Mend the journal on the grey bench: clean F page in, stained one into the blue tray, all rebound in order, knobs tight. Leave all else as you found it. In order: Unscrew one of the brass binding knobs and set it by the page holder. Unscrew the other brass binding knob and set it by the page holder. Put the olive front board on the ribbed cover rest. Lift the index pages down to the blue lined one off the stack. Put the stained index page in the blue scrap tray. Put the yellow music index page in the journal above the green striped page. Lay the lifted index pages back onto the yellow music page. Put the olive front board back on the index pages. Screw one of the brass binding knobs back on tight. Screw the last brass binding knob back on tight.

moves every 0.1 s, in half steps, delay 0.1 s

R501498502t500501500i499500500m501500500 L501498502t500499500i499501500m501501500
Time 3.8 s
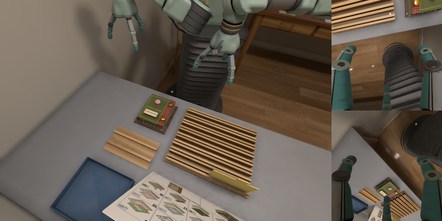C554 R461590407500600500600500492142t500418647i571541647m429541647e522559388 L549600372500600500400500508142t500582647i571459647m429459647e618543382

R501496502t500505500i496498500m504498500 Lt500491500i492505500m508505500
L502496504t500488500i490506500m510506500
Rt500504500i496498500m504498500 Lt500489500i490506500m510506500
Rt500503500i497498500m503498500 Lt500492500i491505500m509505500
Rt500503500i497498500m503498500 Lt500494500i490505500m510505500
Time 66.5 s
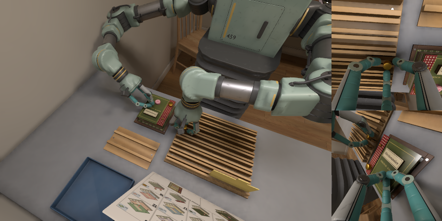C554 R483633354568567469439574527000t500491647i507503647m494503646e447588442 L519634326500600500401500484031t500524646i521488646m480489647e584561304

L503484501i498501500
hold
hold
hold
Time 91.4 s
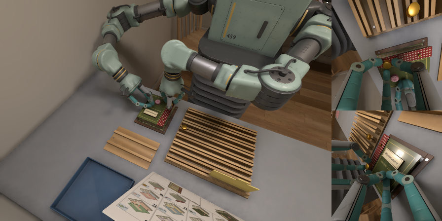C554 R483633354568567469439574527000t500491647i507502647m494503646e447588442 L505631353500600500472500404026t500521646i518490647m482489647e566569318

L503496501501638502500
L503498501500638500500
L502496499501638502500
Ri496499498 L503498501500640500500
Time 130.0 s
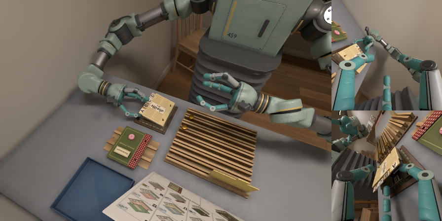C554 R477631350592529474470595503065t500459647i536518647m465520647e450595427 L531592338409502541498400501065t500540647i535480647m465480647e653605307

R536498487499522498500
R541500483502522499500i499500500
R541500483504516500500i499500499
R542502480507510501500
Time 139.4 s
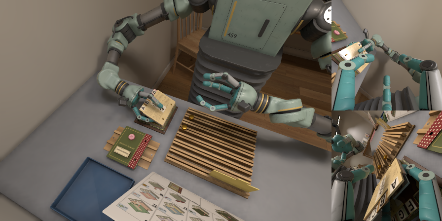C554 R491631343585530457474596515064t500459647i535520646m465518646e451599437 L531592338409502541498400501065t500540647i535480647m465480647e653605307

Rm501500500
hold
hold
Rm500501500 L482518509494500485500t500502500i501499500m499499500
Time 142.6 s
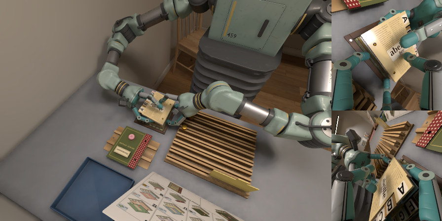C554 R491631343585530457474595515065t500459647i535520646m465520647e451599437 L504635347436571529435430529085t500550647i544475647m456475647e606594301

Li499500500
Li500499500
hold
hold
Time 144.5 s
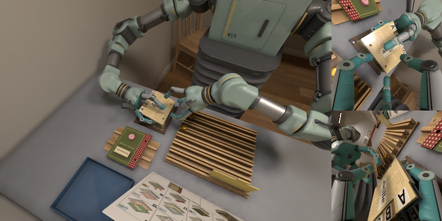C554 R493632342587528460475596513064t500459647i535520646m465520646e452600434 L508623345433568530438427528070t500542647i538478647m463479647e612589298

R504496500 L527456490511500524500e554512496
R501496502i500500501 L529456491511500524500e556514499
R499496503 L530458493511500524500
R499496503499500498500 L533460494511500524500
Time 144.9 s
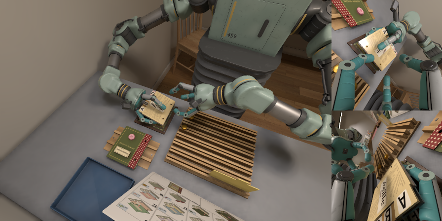C554 R494632342588528461475596513065t500459647i535521646m465520646e452601433 L512614344424555534450416522065t500541646i535480647m465480647e622591297

R499496503 L535464493511500524500
Rm500499501 L536464490511500524500
R502494499499500498500 L535464493511500524500
R503494501498500496500i500500499 L535466493511500524500
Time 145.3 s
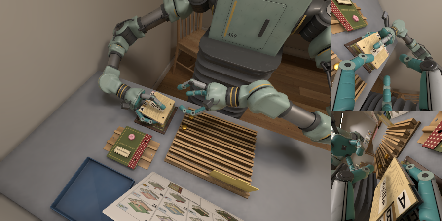C554 R494632342588527460476596512065t500459647i535521647m465520646e452601433 L517607342417541537463409517065t500541647i535480647m465480647e632595299

R504494500 L535464493511500524500
R504494500498500496500 L535464493511500526500
R504494500 L535464493513502525500
R503494501498500496500m500499499 L535464493511502524500
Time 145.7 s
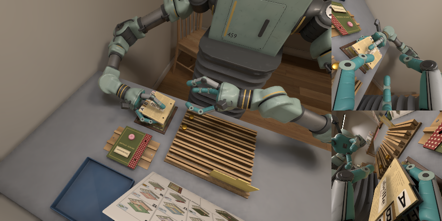C554 R494631342588525460478597511065t500459647i535520646m465520647e452601433 L523601341412526539476403511065t500541647i535480647m465480647e642598301

R502494504 L535464493511500524500
Rm500498499 L536464495511500524500
R500494504499500498500 L533466494511500524500
L523474497507500517500
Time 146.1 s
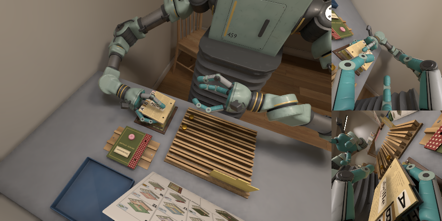C554 R494631342589523460480597510065t500459647i535521646m465521647e453602434 L528595339410512541489401505065t500541647i535480647m465480647e651601304

L512486498
hold
hold
R503498501
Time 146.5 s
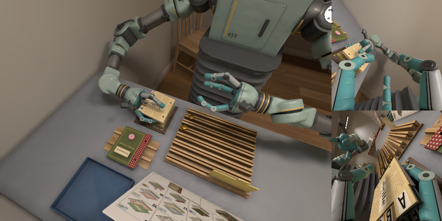C554 R494630342589522460480598510065t500459647i535521646m465520646e453602434 L532591338409502541498400501065t500541647i535480647m465480647e654604306

hold
hold
L500498504
Rm500499500 L501498506
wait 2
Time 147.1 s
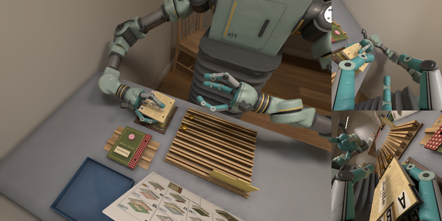C554 R494630342589522460481598510065t500459647i535521646m465520646e453602434 L531592338409502541498400501065t500541647i535480647m465480647e654604306

hold
R503494501499500498500
R502492499
R500490500500500496500m501499500
R501490502498500496500
R501488502497500495500
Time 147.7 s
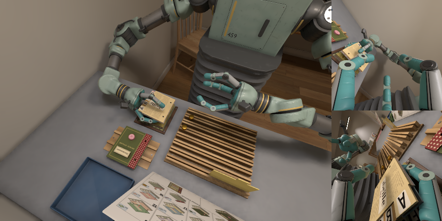C554 R494630342589521460482598510065t500459647i535521646m465520646e453602433 L532592339409502541498400501065t500541647i535480647m465480647e654604306

R501488502497500495500
R501484502498500492500
R501482502498500492500
R501484502497500495500
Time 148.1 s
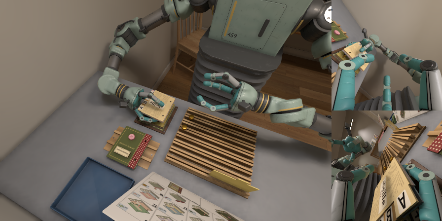C554 R493628342590517460485598508065t500459647i535521646m465520647e453602433 L532592339409502541498400501065t500541647i535480647m465480647e654604306

hold
hold
hold
R504462503501500497500 L489496508
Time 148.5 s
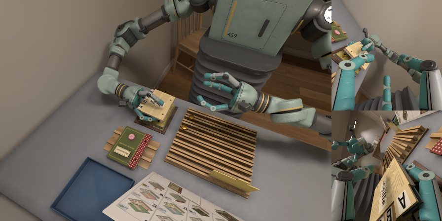C554 R493626342590514460488599507065t500459647i535521646m465520647e453603434 L532592339409502541498400501065t500541647i535480647m465480647e654604306

R506428506500500496500 L476496515
R504398507499500494500 L465496519
R505396509498500492500 L463498520e456494485
R504396507498502492500 L463498520e454496486
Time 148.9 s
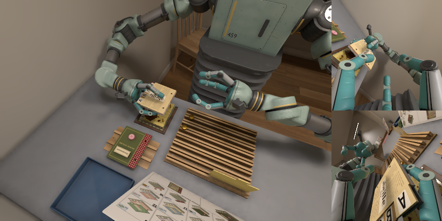C554 R493615343591512459490599507065t500459647i535521646m465520647e452600435 L527592341409502541498400501065t500541647i535480647m465480647e650603305

R506398508498500492500 L465498519e454500491
R506406508499500494500 L465496519
R506418506499500494500 L465496519
R505438504 L465496519
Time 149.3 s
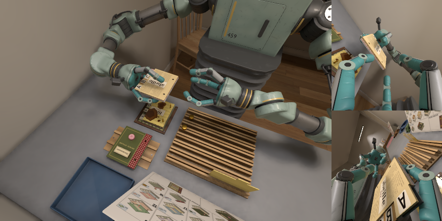C554 R494597344591507459495600506065t500459647i535521646m465520647e449594438 L520592343409502541498400501065t500541647i535480647m465480647e642603303

R505456504500500496500m500499501 L466498518
R504474503 L467496520
L466496521
L454496525
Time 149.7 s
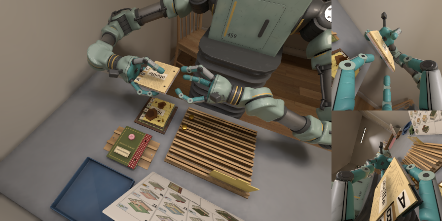C554 R494590344591505459497600506065t500459647i535521646m465521647e448591438 L514592347409502541498400501065t500541647i535480647m465480647e634607304

Rm500498499 L441498529
L430498535
L427498537
L429496536e415512523
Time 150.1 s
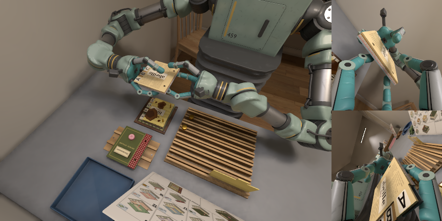C554 R494590344591505459497600506065t500459647i535521646m465520647e448591438 L503592352409502541498400501065t500541647i535480647m465480647e622611308

L434496533e423506521
L456494524
L480490513
L497488504
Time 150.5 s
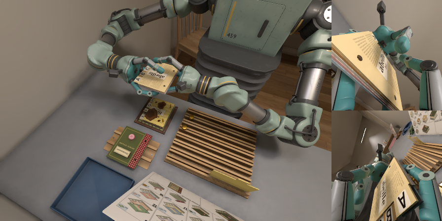C554 R494590344591505459497600506065t500459647i535521646m465520647e448592438 L491591357409502541498400501065t500541647i535480647m465480647e609614312

Rm501499499 L504488500
R504498500 L505490502
R503500501 L504490503
R503504501m501500500
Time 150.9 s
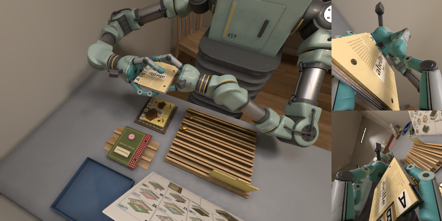C554 R494590344591505459497600506065t500459647i535521646m465520646e448592438 L491590357409502541498400501065t500541647i535480647m465480647e608613312

R503506501 L502490504
Rm500501501 L503492501
R497502504 Li500501500
R474498516
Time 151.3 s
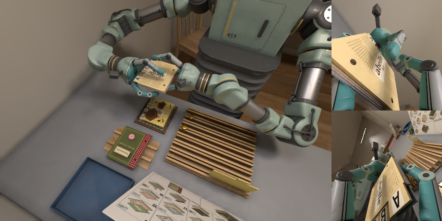C554 R494592344591505459497600506065t500459647i535521646m466520646e448592438 L491589357409502541498400501066t500541647i535479647m465480647e607613312

R444498527
R424496536
R417496540
R418496542
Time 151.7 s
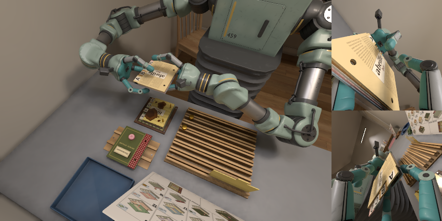C554 R484592349591505459497600506065t500459647i535521646m465520647e448590441 L491589357409502541498400501066t500541647i535479647m465480647e607613312

R423496539
R448496526 Li500502500
R477496512
hold
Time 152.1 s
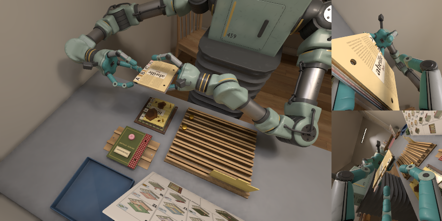C554 R471592354591505459497600506065t500459647i535521646m465520647e447587443 L491589357409502541498400501065t500541647i535480647m465480647e607613312

hold
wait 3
L504496500
Li499500499
hold
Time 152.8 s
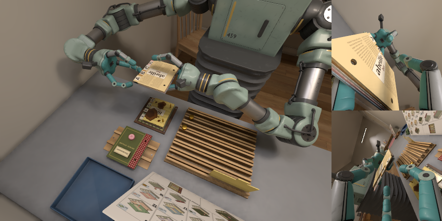C554 R471592354591505459497600506065t500459647i535521646m465520647e447587443 L491589357409502541498400501065t500541647i535480647m465480647e607613312

L504496503
hold
hold
R504516503504498512500t500509500i493496500m508495500 L536502492i500501500
R504534503507494521500t500512500i490494500m511494500 L571508480
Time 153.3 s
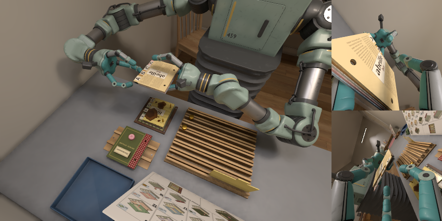C554 R471592354591505459497600506065t500460647i535520646m465520647e447587443 L492589356409502541498400501065t500541647i535480646m465480647e607613311

R505548502508492532500t500512500i490494500m511494500 L598512470i500501501
R505548502509490534500t500511500i490494500m510494500 L602510470
R505550502509490534500t500505500i496498500m505497500 L600512471500502500500i500501501e610470473
R502550504509492534500t500505500i496498500m504497500 L599512472e612458472
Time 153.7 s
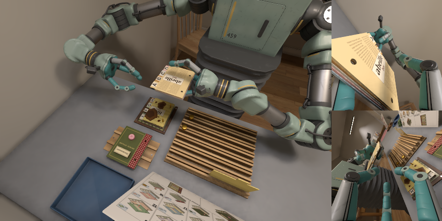C554 R472601355590523464479597510037t500474647i524514646m478513647e447586441 L507591351409502541498400501065t500541647i535480647m465480647e622613309

R504552503508492532500t500501500i499499500m502499499 L598512470i501501500e615446473
R504550503509492534500t500505498i495497498m506496497 L599512472
R504550503511490533500t500501500i498498500m501499500 L600512471
R504550503509492534500t500503499i498498499m503498499 L600512471
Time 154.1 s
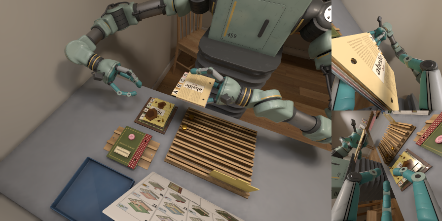C554 R472611355586543470460590514028t500478646i520512646m482510645e446585439 L524594346409502541498400501065t500541647i535480647m465480647e643606305

R506550503508492532500t500504498i495497498m505497498 L599512472
R506550503508492532500t500499501i500500501m499501501 L598512475
R504550503511490533500 L598512475
R504552503511490533500t500497502 L599512472
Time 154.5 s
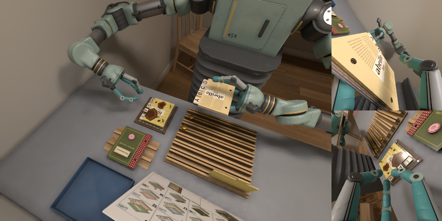C554 R472621356577560478442580516023t500480646i518510645m484509645e446584437 L542597340409503541497400501066t500541647i535480647m465480647e663603309

R504552503509492534500 L599512472i500500499
R504548503507492530500 L594512472
R503532501505494522500 L566508483499502503500
Rm499500500 L532502492
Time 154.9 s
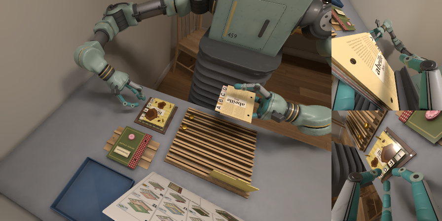C554 R472631356565575485427566516028t500478647i520511647m481511647e446584435 L559600335409503541498400501066t500541647i535479646m465480647e680605321

Li499501500
hold
hold
hold
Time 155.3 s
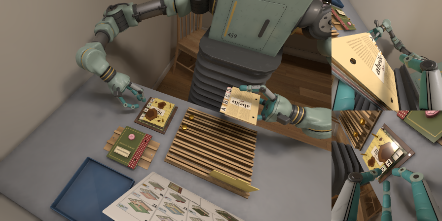C554 R472632356563577486425564516028t500478647i520511647m481511647e446584434 L561600335409502542499400501066t500541647i535479646m465480647e683605323

hold
R502496504
R502498504 Li500501501
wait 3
R509514495500498500500
R516528492
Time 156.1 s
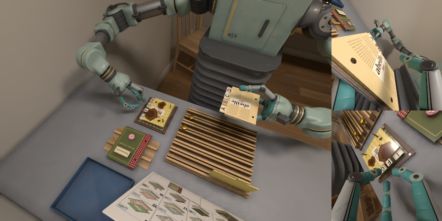C554 R472632356563577486425564516028t500478647i520511647m480511647e446584434 L561600335409502542499400501065t500541647i535480647m465480647e683605323

R521534489 Li499501499
R520524491
R519512492
R518504495 Li500501500
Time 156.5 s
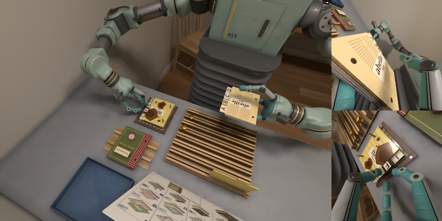C554 R474637355563577487425564516028t500478647i520511647m480511647e447587432 L561600335409502542499400501065t500541647i535480647m465480647e683605323

R513498495499498498500
R510498497498498496500
R506498499499500494500 Li500501500
R504498500499500494500 L503498501
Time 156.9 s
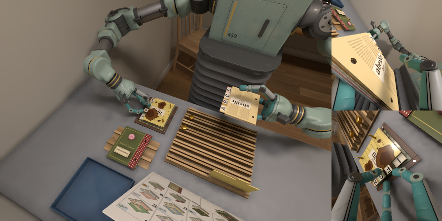C554 R477638354564576487425565515028t500478647i519511646m480511647e447588431 L561600335409502542499400501065t500541647i535480647m465480647e683605323

R501496502497500486500
R499496503494500476500
R498494501493500465500
R498494501492500464500
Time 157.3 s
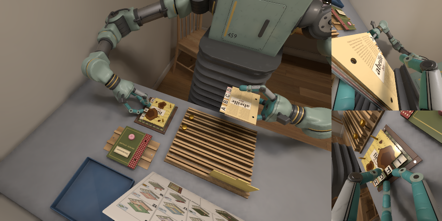C554 R477638354569571486431571514028t500478647i519512646m480511647e447589431 L561600335409502542499400501065t500541647i535480647m465480647e683605323

R498492501491500462500i502499501
R498492501491500462500
R502492499491500466500
R503490496490502473500i500499500
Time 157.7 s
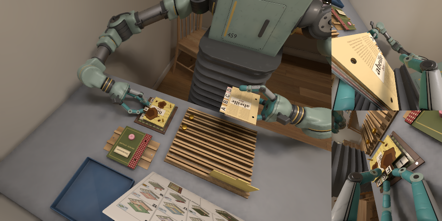C554 R476636353584552483449586510029t500478647i520512647m480511647e449593430 L561600335409502542499400501065t500541647i535480647m465480647e683605323

R504488498491506480500i499500499
R505488497492512484500 Li501501500
R507490496495514487500
R508492494497516490500
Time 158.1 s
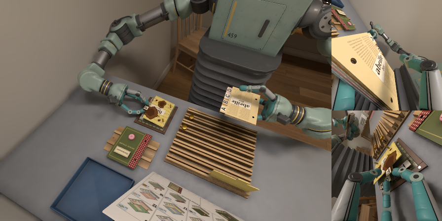C554 R477635352590538478463592507028t500478647i519511647m480511647e450596429 L561600335409502542499400501065t500541647i535480647m465480647e683605323

R510494493500516491500
R510494493501516493500
R510494493501516493500
R508492494501516493500
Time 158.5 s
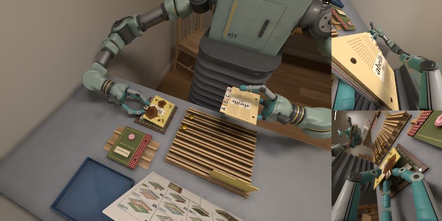C554 R478634351589532469469595509028t500478647i519511646m480511647e451598433 L561600335409502542499400501065t500541647i535480647m465480647e683605323

R507494496 Li500500499
R504496500501506497500 Li500500499
Li499500500
hold
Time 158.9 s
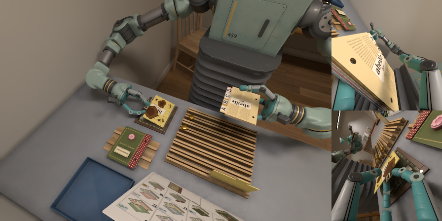C554 R479633350588530462473595512028t500478647i519511646m480511647e451599436 L561600335409502542499400501066t500541647i535480646m465480647e683605323

hold
Rt500505500i497498500m504498500 Li500501500
Rt500506500i496498500m505497500 Li500501500
Rt500506500i496498500
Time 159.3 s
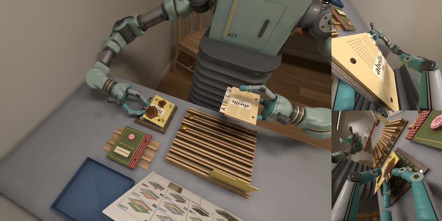C554 R479633349588530462473596512028t500478647i519511646m480511647e451599436 L561600335409502542499400501065t500541647i535479646m465480647e683605323

Rt500506500i496497500m505497500
Rt500506500i496497500m505497500
Rt500506500i496497500m505497500
Rt500506500i496498500m506497500
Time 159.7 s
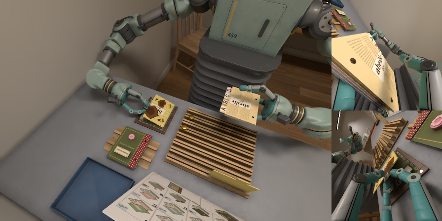C554 R479633350588530462473596512014t500487647i514508647m486508647e451599436 L561600335409502542499400501065t500541647i535479646m465480647e683605323

Rt500506499i496498500m506497499
Rt500501499i495498500m501499499
Ri495497500m500499499
Ri495496499 Li500502501
